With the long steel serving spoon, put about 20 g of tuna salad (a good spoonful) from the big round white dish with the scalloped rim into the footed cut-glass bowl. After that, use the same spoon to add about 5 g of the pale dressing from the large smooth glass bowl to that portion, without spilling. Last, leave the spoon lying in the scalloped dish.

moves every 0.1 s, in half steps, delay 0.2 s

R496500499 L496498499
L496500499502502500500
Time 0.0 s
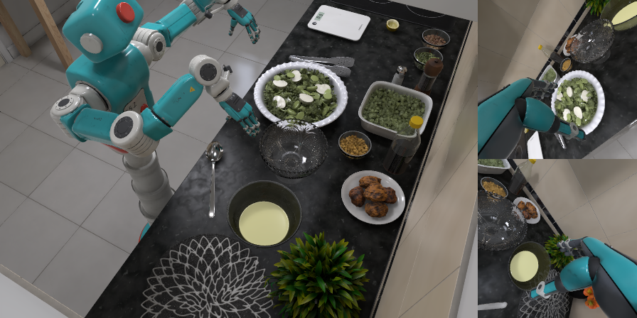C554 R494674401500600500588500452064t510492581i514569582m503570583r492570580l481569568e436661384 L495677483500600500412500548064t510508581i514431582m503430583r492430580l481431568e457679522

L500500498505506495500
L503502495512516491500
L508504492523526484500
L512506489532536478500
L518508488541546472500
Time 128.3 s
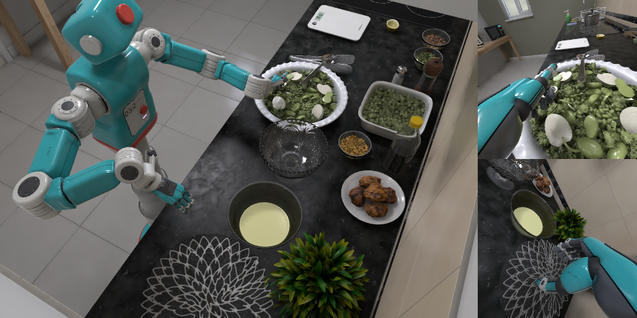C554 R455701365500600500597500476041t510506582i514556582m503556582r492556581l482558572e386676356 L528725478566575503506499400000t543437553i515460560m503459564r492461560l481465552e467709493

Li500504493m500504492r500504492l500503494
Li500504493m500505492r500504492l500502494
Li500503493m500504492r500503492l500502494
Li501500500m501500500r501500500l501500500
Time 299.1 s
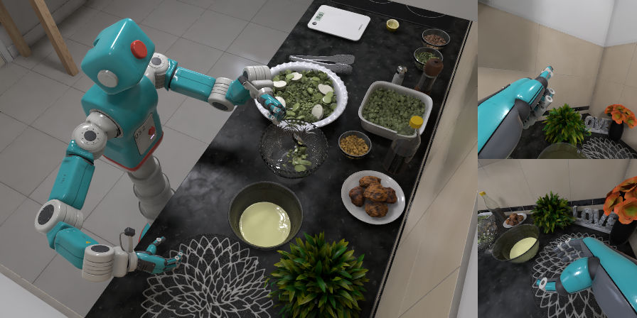C554 R452707339541550576578523442041t510506582i514556582m503556582r492556581l482558572e384703356 L509672395471529409415536538000t536434551i515469537m503470535r491472532l480472531e479709460

hold
hold
hold
hold
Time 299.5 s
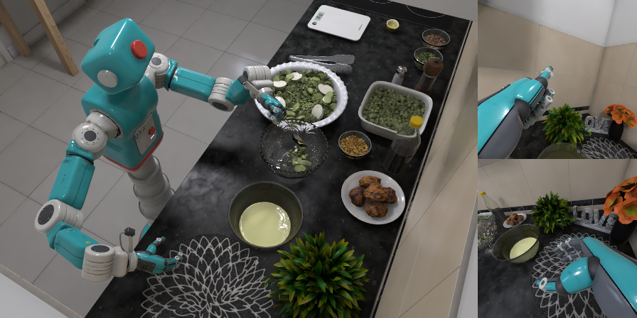C554 R452707339541550576578523442041t510506582i514556582m503556582r492556581l482558572e384703356 L509672395471529409415536538000t536434551i515469537m503470535r491472532l480472531e479709460

hold
hold
hold
hold
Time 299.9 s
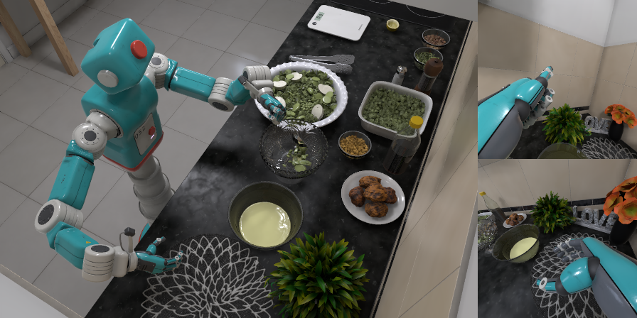C554 R452707339541550576578523442041t510506582i514556582m503556582r492556581l482558572e384703356 L509672395471529409415536538000t536434551i515469537m503470535r491472532l480472531e479709460

hold
hold
hold
hold
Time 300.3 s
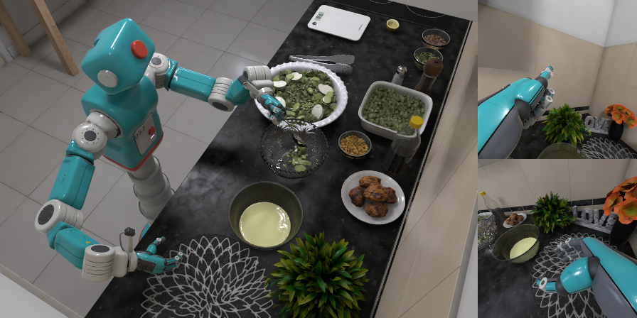C554 R452707339541550576578523442041t510506582i514556582m503556582r492556581l482558572e384703356 L509672395471529409415536538000t536434551i515469537m503470535r491472532l480472531e479709460

hold
hold
hold
hold
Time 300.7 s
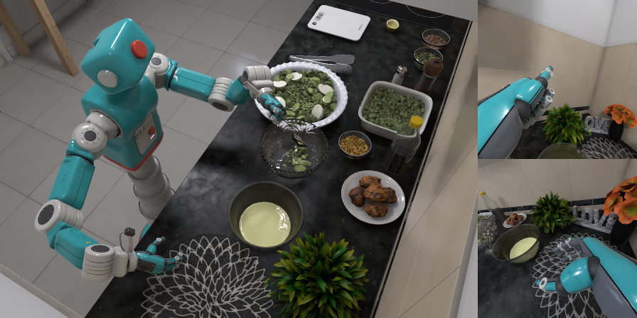C554 R452707339541550576578523442041t510506582i514556582m503556582r492556581l482558572e384703356 L509672395471529409415536538000t536434551i515469537m503470535r491472532l480472531e479709460

hold
hold
hold
hold
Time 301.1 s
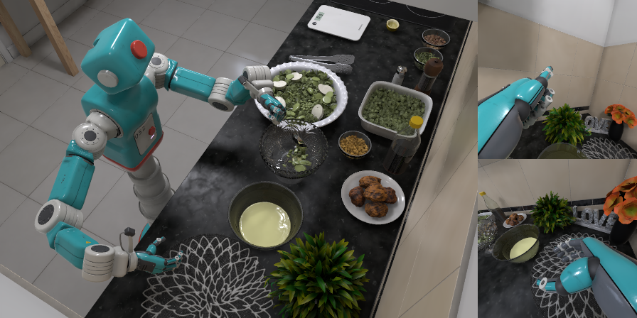C554 R452707339541550576578523442041t510506582i514556582m503556582r492556581l482558572e384703356 L509672395471529409415536538000t536434551i515469537m503470535r491472532l480472531e479709460

hold
hold
hold
hold
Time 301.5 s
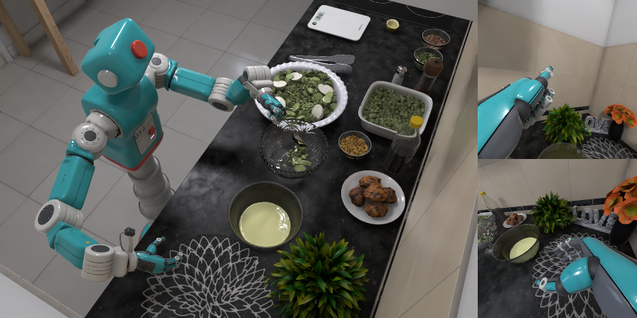C554 R452707339541550576578523442041t510506582i514556582m503556582r492556581l482558572e384703356 L509672395471529409415536538000t536434551i515469537m503470535r491472532l480472531e479709460

hold
hold
hold
hold
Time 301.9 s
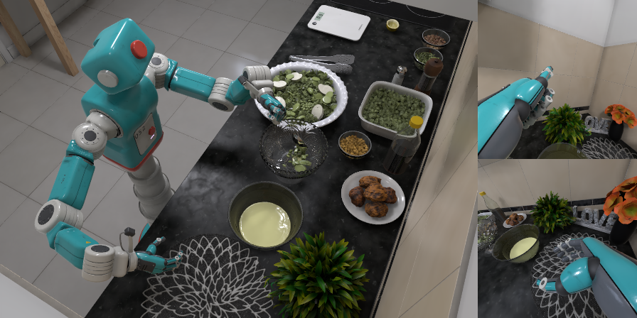C554 R452707339541550576578523442041t510506582i514556582m503556582r492556581l482558572e384703356 L509672395471529409415536538000t536434551i515469537m503470535r491472532l480472531e479709460

hold
hold
hold
hold
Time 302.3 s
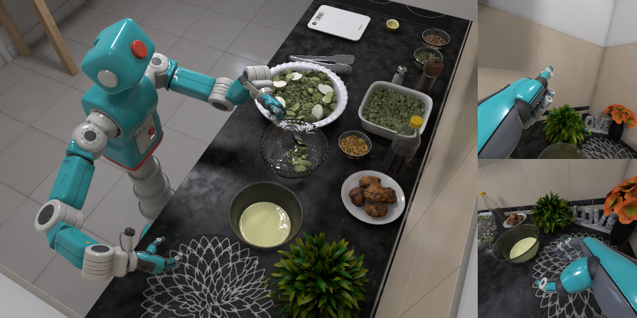C554 R452707339541550576578523442041t510506582i514556582m503556582r492556581l482558572e384703356 L509672395471529409415536538000t536434551i515469537m503470535r491472532l480472531e479709460

hold
hold
hold
hold
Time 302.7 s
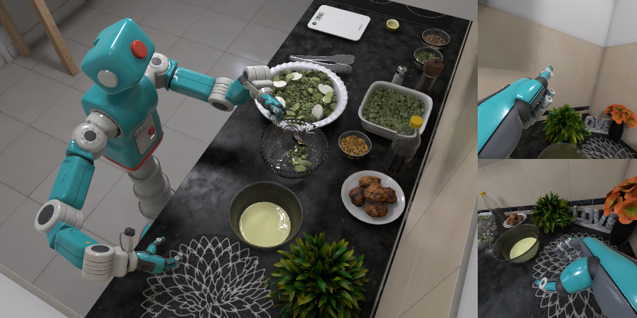C554 R452707339541550576578523442041t510506582i514556582m503556582r492556581l482558572e384703356 L509672395471529409415536538000t536434551i515469537m503470535r491472532l480472531e479709460

hold
hold
hold
hold
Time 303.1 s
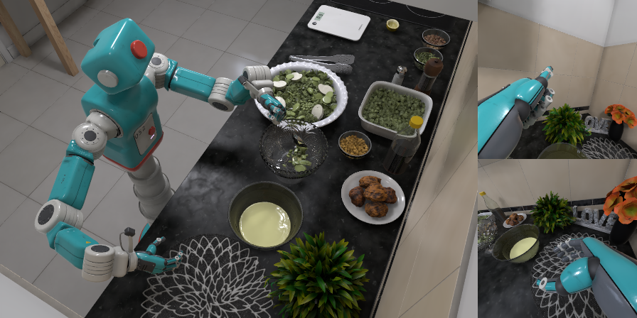C554 R452707339541550576578523442041t510506582i514556582m503556582r492556581l482558572e384703356 L509672395471529409415536538000t536434551i515469537m503470535r491472532l480472531e479709460

L492500502503500497500
L485504497505502495500
L473508492508504490500
L462512488511504483500
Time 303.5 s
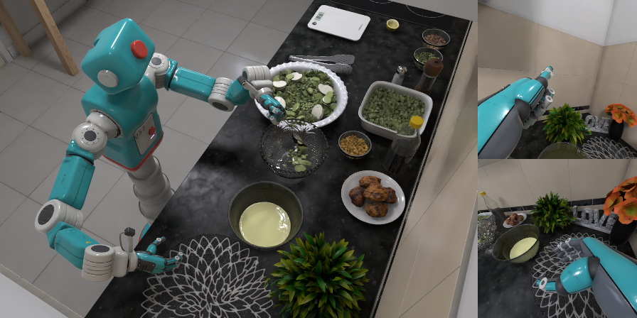C554 R452707339541550576578523442041t510506582i514556582m503556582r492556581l482558572e384703356 L508672395472531409415536539000t536434551i515469537m503470535r491472532l480472531e479709460

L451516484515506478500
L443522482519508473500
L440530481520508471500
L441536483522508470500
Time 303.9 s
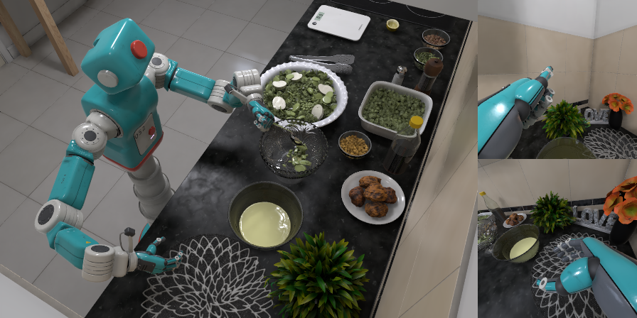C554 R452707339541550576578523442041t510506582i514556582m503556582r492556581l482558572e384703356 L500676391473542413422543545000t536434551i515469537m503470535r491472532l480472531e479711459

L442538487522510468500
L445542492521510466500
L450548497519510467500
L453550502517510467500
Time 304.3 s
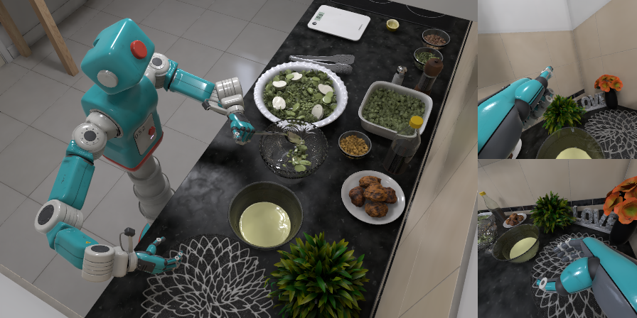C554 R452707339541550576578523442041t510506582i514556582m503556582r492556581l482558572e384703356 L488684387479560423435551557000t536434551i515469537m503470535r491472532l480472531e478713459

L459554507517510467500
L464556512517510467500
L469558515517512467500
L471560517517512467500
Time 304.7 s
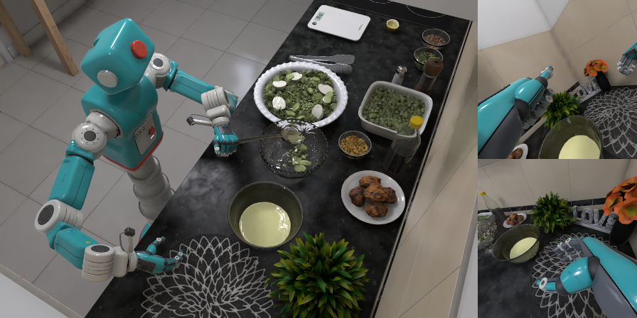C554 R452707339541550576578523442041t510506582i514556582m503556582r492556581l482558572e384703356 L480695387490572432452557567000t536434551i515469537m503470535r491472532l480472531e477718461

L472558513515512468500
L473554508514514470500
L471546498513518475500
L467540489510520479500
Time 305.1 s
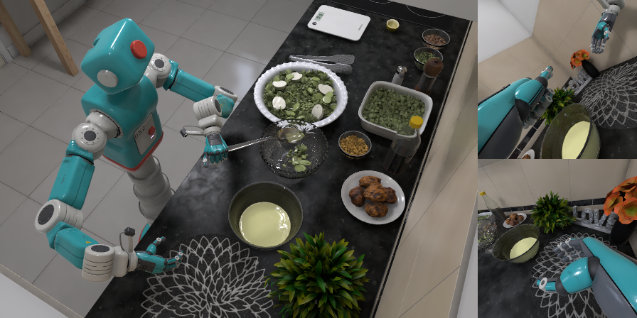C554 R452707339541550576578523442041t510506582i514556582m503556582r492556581l482558572e384704356 L474708390502580441471557577000t536434551i515469537m503470535r491472532l480472531e476723466

L462532476506524482500
L458526467503526485500
L456522461502528489500
L458520458500530492500
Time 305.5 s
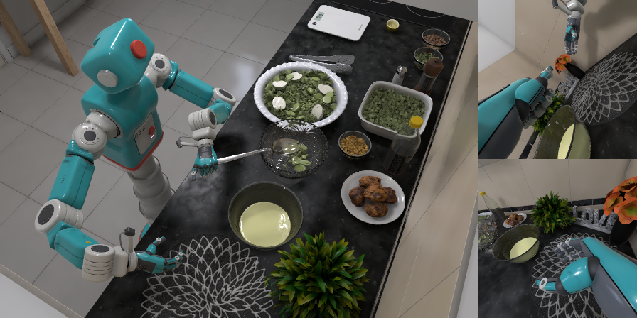C554 R452707339541550576578523442041t510506582i514556582m503556582r492556581l482558572e384704356 L467716386505583445492555583000t536434551i515469537m503470535r492472532l480472531e474725465

L462520459500528492500
L467524464500526492500
L476532475500526492500
L485540487501524494500
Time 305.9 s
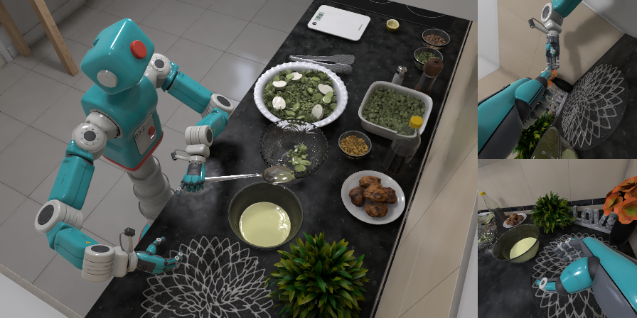C554 R452707339541550576578523442041t510506582i514556582m503556582r492556581l482558572e384704356 L459721377499584445512555583000t536434551i515469537m503470535r492472532l480472531e473725459

L492550500501520496500
L498556509500516498500
L503552514500512498500
L506544515500508498500
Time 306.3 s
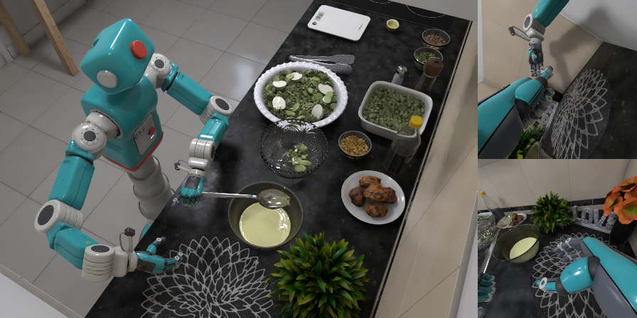C554 R452707339541550576578523442041t510506582i514556582m503556582r492556581l482558572e384703356 L456731374493584446527554580000t536434551i515469537m503470535r492472532l480472531e471726457

L503532514500506498500
L500520510500504498500
L499510506
hold
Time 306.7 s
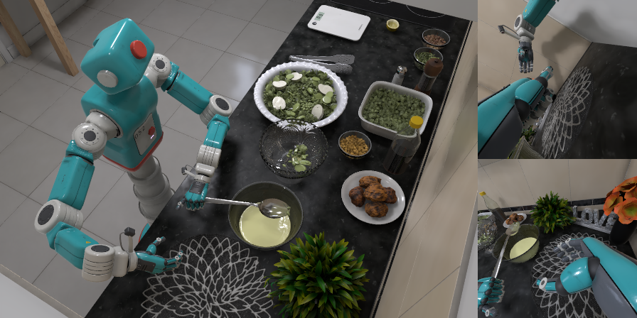C554 R452707339541550576578523442041t510506582i514556582m503556582r492556581l482558572e384703356 L457739376490584446532554578000t536434551i515469537m503470535r492472532l480472531e471729461

L499498504
hold
hold
hold
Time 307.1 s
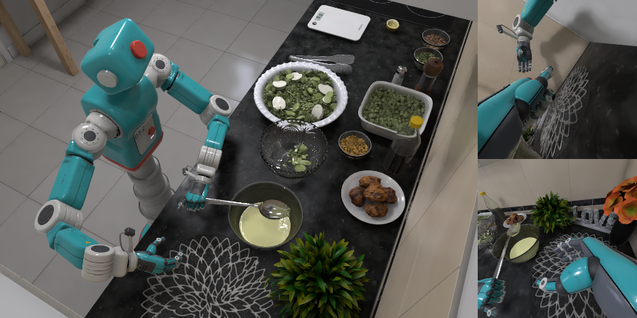C554 R452707339541550576578523442041t510506582i514556582m503556582r492556581l482558572e384704356 L457740376490584446533554578000t536434551i515469537m503470535r492472532l480472531e471729461

hold
hold
hold
hold
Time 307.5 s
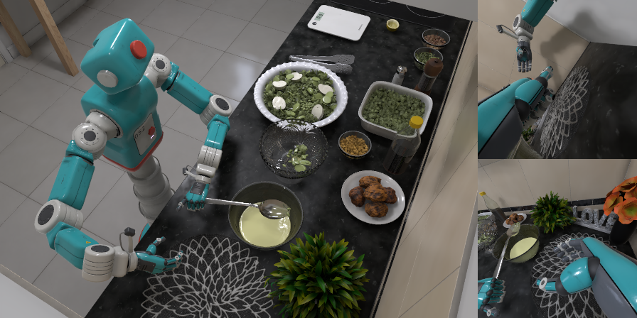C554 R452707339541550576578523442041t510506582i514556582m503556582r492556581l482558572e384704356 L458740376490584446533554578000t536434551i515469537m503470535r492472532l480472531e471729461

hold
hold
hold
hold
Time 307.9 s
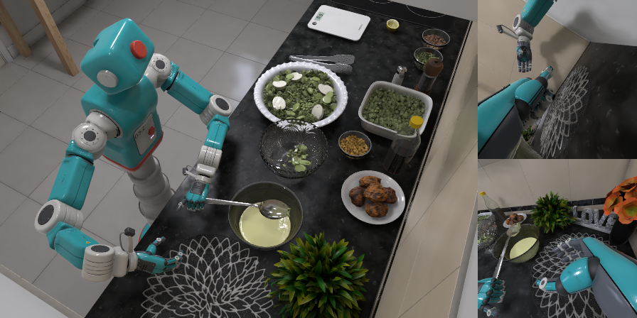C554 R452707339541550576578523442041t510506582i514556582m503556582r492556581l482558572e384704356 L458740376490584446533554578000t536434551i515469537m503470535r492472532l480472531e471729461

hold
hold
hold
hold
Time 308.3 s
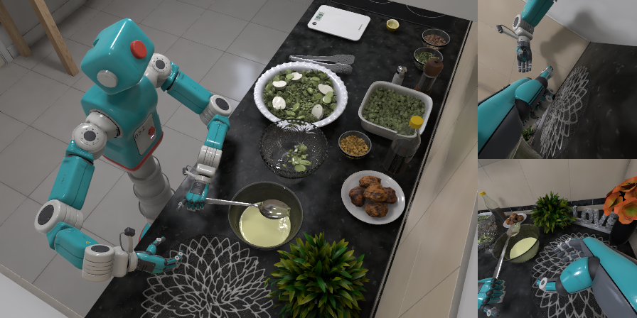C554 R452707339541550576578523442041t510506582i514556582m503556582r492556581l482558572e384704356 L458740376490584446533554578000t536434551i515469537m503470535r492472532l480472531e471729461

hold
hold
hold
hold
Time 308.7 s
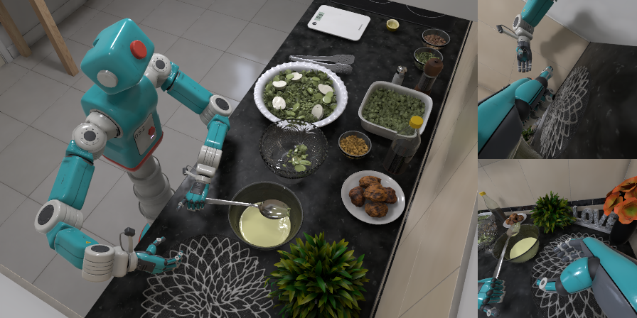C554 R452707339541550576578523442041t510506582i514556582m503556582r492556581l482558572e384704356 L458740376490584446533554578000t536434551i515469537m503470535r492472532l480472531e471729461

hold
hold
hold
hold
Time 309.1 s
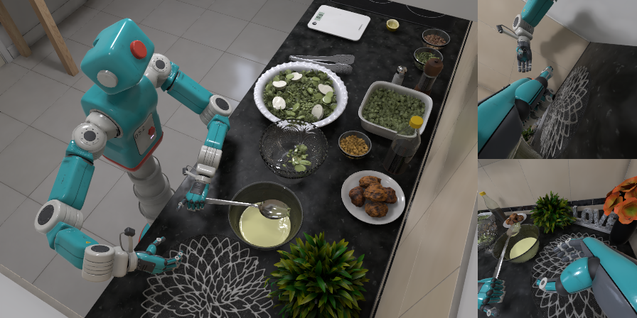C554 R452707339541550576578523442041t510506582i514556582m503556582r492556581l482558572e384704356 L458740376490584446533554578000t536434551i515469537m503470535r492472532l480472531e471729461

hold
hold
hold
hold
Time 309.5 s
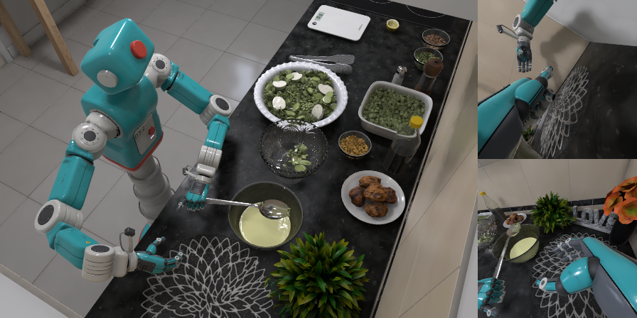C554 R452707339541550576578523442041t510506582i514556582m503556582r492556581l482558572e384704356 L458740376490584446533554578000t536434551i515469537m503470535r492472532l480472531e471729461

hold
hold
hold
hold
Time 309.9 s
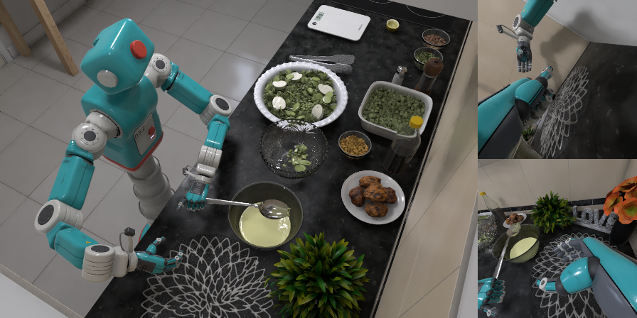C554 R452707339541550576578523442041t510506582i514556582m503556582r492556581l482558572e384704356 L458740376490584446533554578000t536434551i515469537m503470535r492472532l480472531e471729461

hold
hold
hold
hold
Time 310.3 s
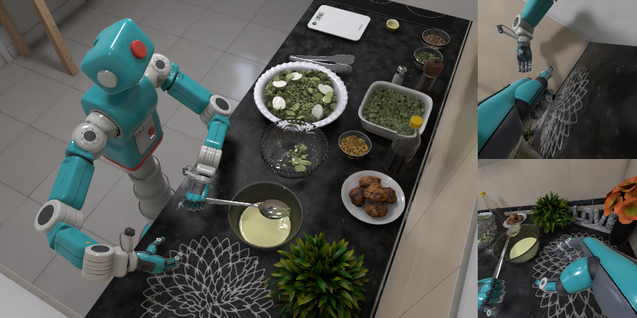C554 R452707339541550576578523442041t510506582i514556582m503556582r492556581l482558572e384704356 L458740376490584446533554578000t536434551i515469537m503470535r492472532l480472531e471729461

hold
hold
hold
hold
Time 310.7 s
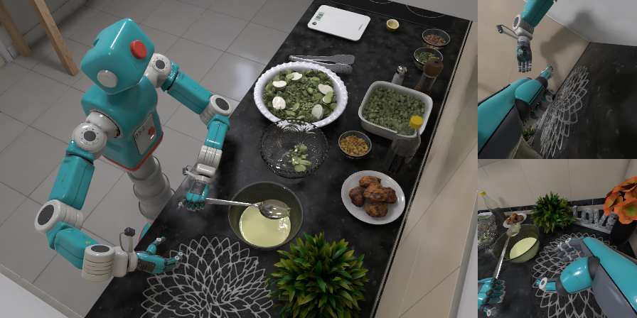C554 R452707339541550576578523442041t510506582i514556582m503556582r492556581l482558572e384704356 L458740376490584446533554578000t536434551i515469537m503470535r492472532l480472531e471729461

hold
hold
hold
hold
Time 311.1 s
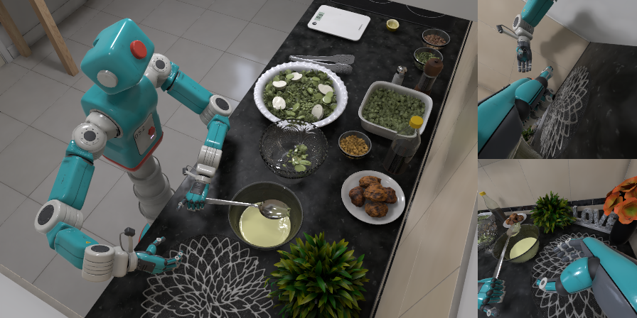C554 R452707339541550576578523442041t510506582i514556582m503556582r492556581l482558572e384704356 L458740376490584446533554578000t536434551i515469537m503470535r492472532l480472531e471729461

hold
hold
hold
hold
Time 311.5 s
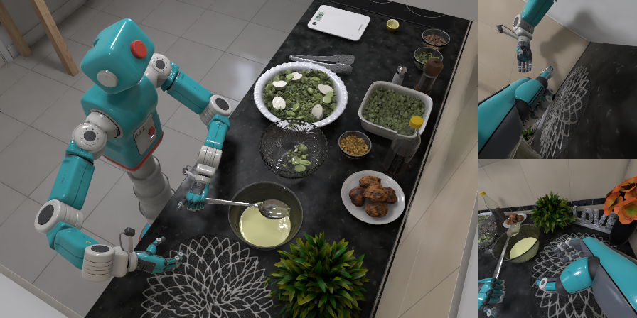C554 R452707339541550576578523442041t510506582i514556582m503556582r492556581l482558572e384704356 L458740376490584446533554578000t536434551i515469537m503470535r492472532l480472531e471729461

hold
hold
hold
hold
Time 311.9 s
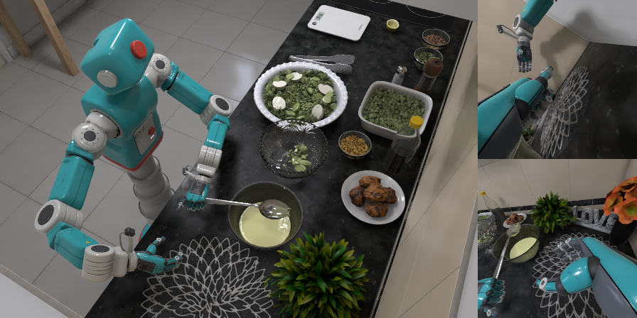C554 R452707339541550576578523442041t510506582i514556582m503556582r492556581l482558572e384704356 L458740376490584446533554578000t536434551i515469537m503470535r492472532l480472531e471729461

hold
hold
hold
hold
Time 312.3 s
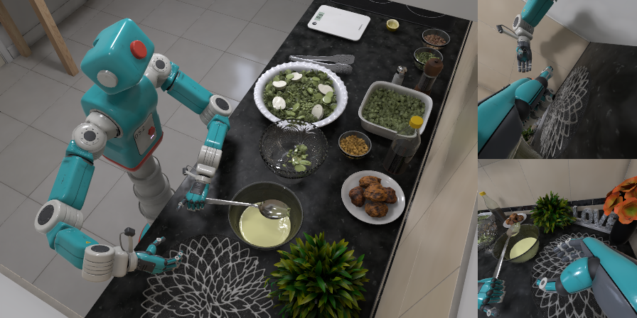C554 R452707339541550576578523442041t510506582i514556582m503556582r492556581l482558572e384704356 L458740376490584446533554578000t536434551i515469537m503470535r492472532l480472531e471729461

hold
hold
hold
hold
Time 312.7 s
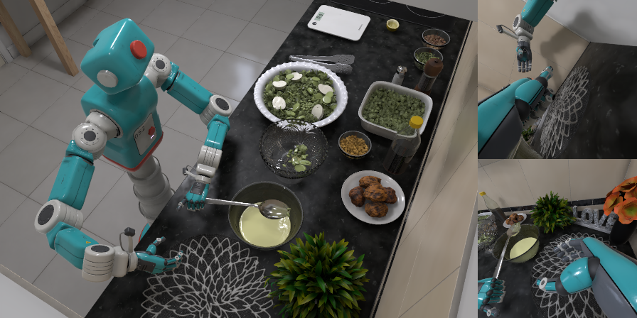C554 R452707339541550576578523442041t510506582i514556582m503556582r492556581l482558572e384704356 L458740376490584446533554578000t536434551i515469537m503470535r492472532l480472531e471729461

hold
hold
L495474503503500522500e507486494
L491452504508502543500
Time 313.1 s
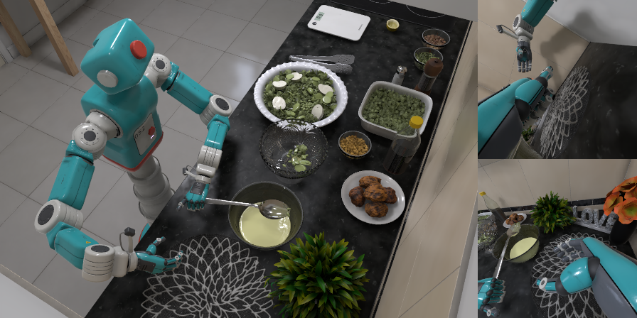C554 R452707339541550576578523442041t510506582i514556582m503556582r492556581l482558572e384704356 L458740376490584446533554578000t536434551i515469537m503470535r492472532l480472531e471729461

L497450505511502555500
L503460503509500557500
L506480501509500547500
L508498500505500530500
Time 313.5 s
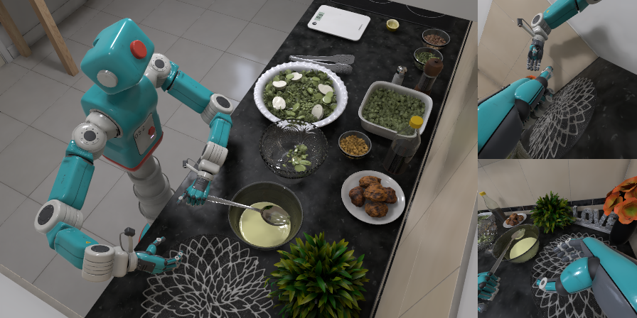C554 R452707339541550576578523442041t510506582i514556582m503556582r492556581l482558572e384703356 L457732377465580451516556581000t536434551i515469537m503470535r492472532l480472531e472726460

L507508503501500514500
L501510504
hold
hold
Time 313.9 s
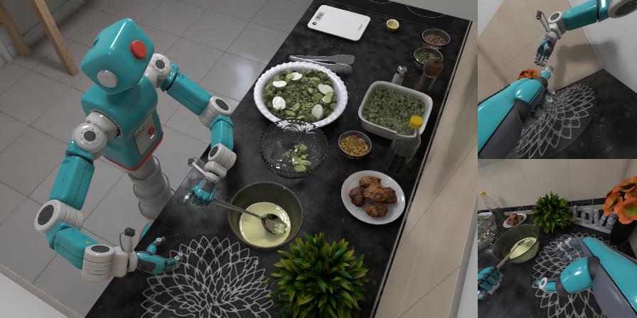C554 R452707339541550576578523442041t510506582i514556582m503556582r492556581l482558572e384703356 L458732376449573454505556583000t536434551i515469537m503470535r492472532l480472531e471728458

hold
L501506504500500490500
L501540504491498451500
L500570502484498413500
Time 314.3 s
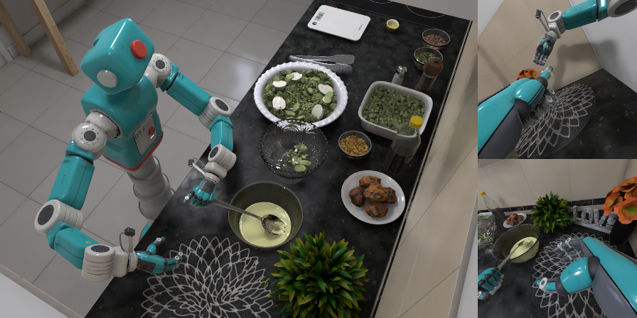C554 R452707339541550576578523442041t510506582i514556582m503556582r492556581l482558572e384703356 L458733376450573454505556583000t536434551i515469537m503470535r492472532l480472531e470728459

L505556503485500417500
L511522502489502445500
L505490503
L495472505499500496500
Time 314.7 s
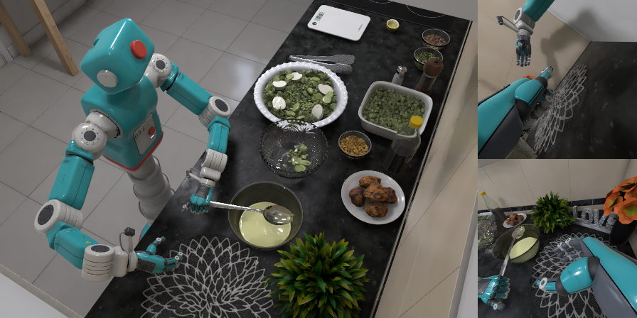C554 R452707339541550576578523442041t510506582i514556582m503556582r492556581l482558572e384703356 L460744376489584446532554578000t536434551i515469537m503470535r492472532l480472531e470730461

L487474505
L487484505500500502500
hold
hold
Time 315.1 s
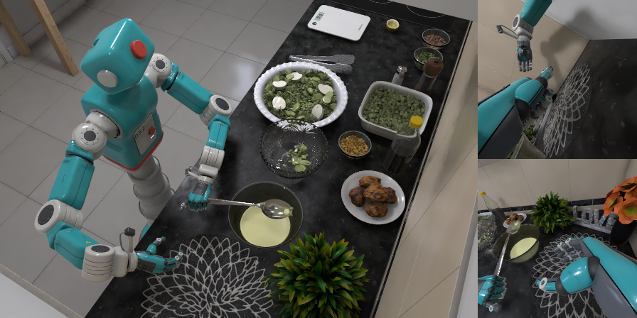C554 R452707339541550576578523442041t510506582i514556582m503556582r492556581l482558572e384703356 L459740376492584446535553577000t536434551i515469537m503470535r492472532l480472531e471729461

hold
hold
hold
hold
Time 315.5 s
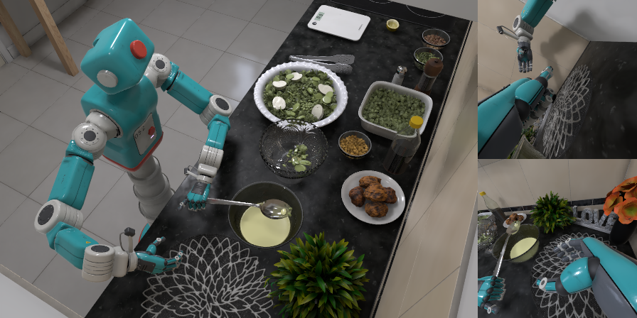C554 R452707339541550576578523442041t510506582i514556582m503556582r492556581l482558572e384703356 L459740376492584446534553577000t536434551i515469537m503470535r492472532l480472531e471729461

hold
hold
hold
hold
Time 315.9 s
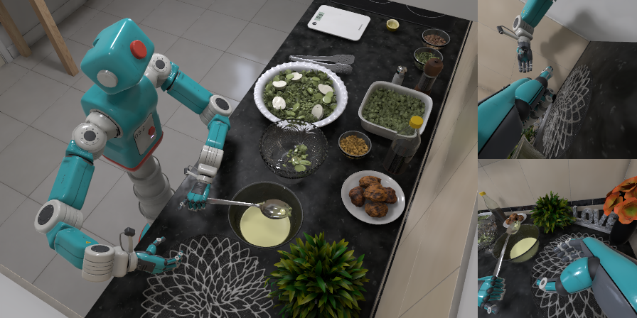C554 R452707339541550576578523442041t510506582i514556582m503556582r492556581l482558572e384703356 L459740376492584446534553577000t536434551i515469537m503470535r492472532l480472531e471729461

hold
hold
hold
hold
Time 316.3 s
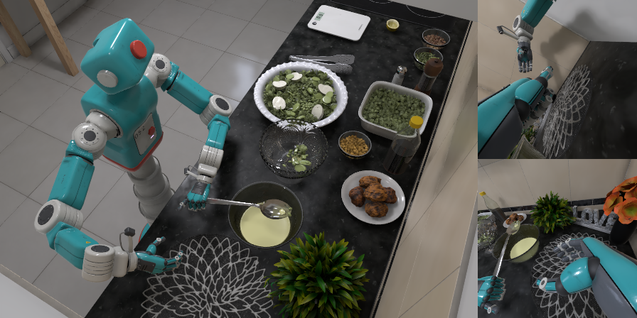C554 R452707339541550576578523442041t510506582i514556582m503556582r492556581l482558572e384703356 L459740376492584446534553577000t536434551i515469537m503470535r492472532l480472531e471729461

hold
hold
hold
hold
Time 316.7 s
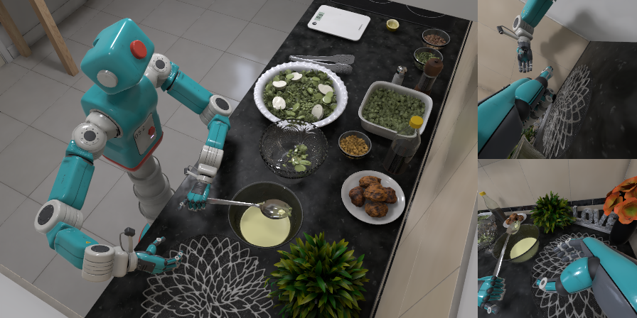C554 R452707339541550576578523442041t510506582i514556582m503556582r492556581l482558572e384703356 L459740376492584446534553577000t536434551i515469537m503470535r492472532l480472531e471729461

hold
hold
hold
hold
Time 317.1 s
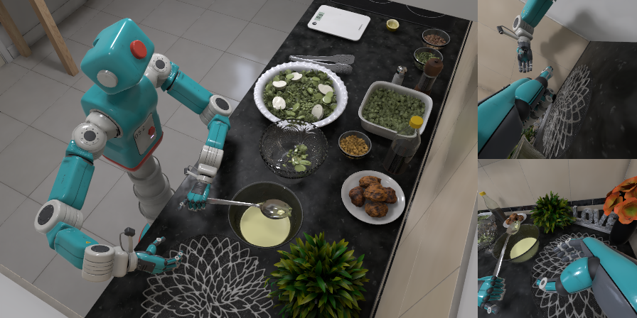C554 R452707339541550576578523442041t510506582i514556582m503556582r492556581l482558572e384703356 L459740376492584446534553577000t536434551i515469537m503470535r492472532l480472531e471729461

hold
hold
hold
hold
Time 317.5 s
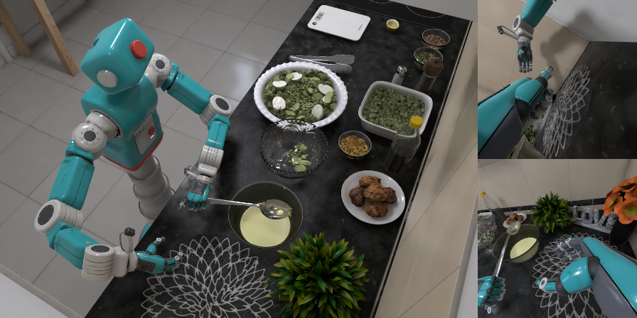C554 R452707339541550576578523442041t510506582i514556582m503556582r492556581l482558572e384703356 L459740376492584446534553577000t536434551i515469537m503470535r492472532l480472531e471729461

hold
hold
hold
hold
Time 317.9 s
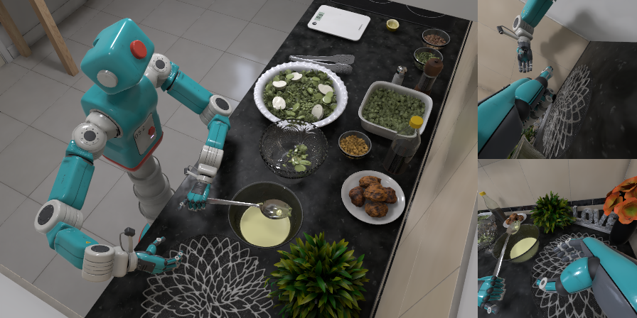C554 R452707339541550576578523442041t510506582i514556582m503556582r492556581l482558572e384703356 L459740376492584446534553577000t536434551i515469537m503470535r492472532l480472531e471729461

hold
hold
hold
hold
